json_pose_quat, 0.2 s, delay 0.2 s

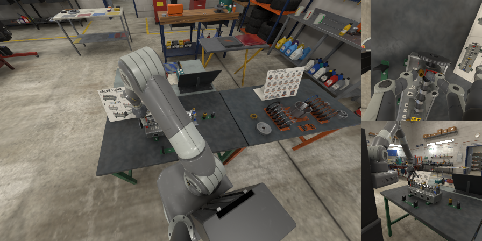R 599 138 206, 2 0 -100, 100 -7 2, 18, tips 0 -22 176, 30 125 157, 0 20 178, -30 124 157. Base. Head -26 55. Camera 5 125 960, 52 -25 -82, -44 -90 0
{"arm": {"position": [0.599, 0.138, 0.206], "rotation": [0.009, 0.733, 0.680, 0.007], "gripper": 0.018, "thumb": [0.000, -0.022, 0.176], "index": [0.030, 0.125, 0.157], "middle": [0.000, 0.020, 0.178], "ring": [-0.030, 0.124, 0.157]}, "base": [0.000, 0.000, 0.000], "head": [-0.459, 0.957]}

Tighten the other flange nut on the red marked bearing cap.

{"arm": {"position": [0.598, 0.138, 0.207], "rotation": [0.014, 0.366, 0.930, 0.035], "index": [0.030, 0.124, 0.158]}, "head": [-0.457, 0.958]}
